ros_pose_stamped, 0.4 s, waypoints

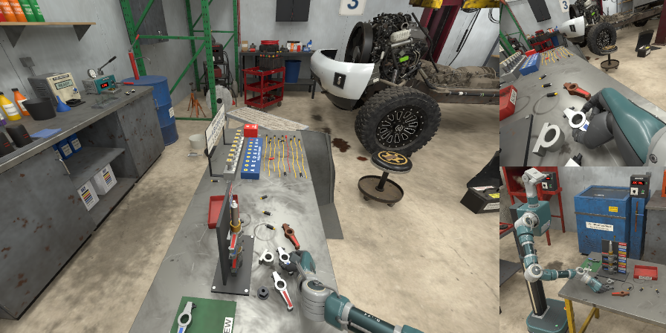R 610 -131 816, 55 53 -64, 70 -71 1, 18, tips 15 23 124, 15 68 125, 6 44 72, -10 40 64, -21 39 58. Base. Camera 143 -4 1509, 84 0 -55, 0 -100 0
pose: {position: {x: 0.6101, y: -0.1309, z: 0.8163}, orientation: {x: -0.838, y: -0.344, z: -0.393, w: 0.156}}
gripper: {position: 0.0177}
thumb: {thumb_x: 0.0150, thumb_y: 0.0229, thumb_z: 0.1243}
index: {index_x: 0.0154, index_y: 0.0676, index_z: 0.1254}
middle: {middle_x: 0.0061, middle_y: 0.0437, middle_z: 0.0720}
ring: {ring_x: -0.0100, ring_y: 0.0405, ring_z: 0.0641}
little: {little_x: -0.0213, little_y: 0.0392, little_z: 0.0579}
base: {forward: 0.0000, left: 0.0000, turn_left: 0.000}

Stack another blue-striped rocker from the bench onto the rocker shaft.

pose: {position: {x: 0.6104, y: -0.1303, z: 0.8406}, orientation: {x: -0.838, y: -0.345, z: -0.393, w: 0.156}}
gripper: {position: 0.0019}
thumb: {thumb_x: 0.0180, thumb_y: 0.0499, thumb_z: 0.1163}
index: {index_x: 0.0194, index_y: 0.0416, index_z: 0.1164}
middle: {middle_x: 0.0066, middle_y: 0.0437, middle_z: 0.0675}
ring: {ring_x: -0.0100, ring_y: 0.0405, ring_z: 0.0611}
little: {little_x: -0.0207, little_y: 0.0391, little_z: 0.0544}
base: {forward: 0.0000, left: 0.0000, turn_left: 0.001}
